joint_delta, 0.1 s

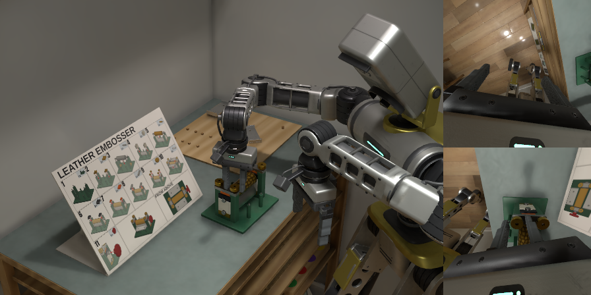R joints 84 50 -75 112 90 -101 11, 409 -196 134, 0 0 -100, 78 -63 0, 34. L joints 123 45 -97 111 -62 97 -113, 369 165 263, 0 0 -100, 0 -100 0, 110. Torso joints 413. Base. Camera 862 1045 1045, -27 -81 -51, -95 32 -1

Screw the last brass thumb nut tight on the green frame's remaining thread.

R499500498500498501209500 L498501499502498498501500 T502 B500500500
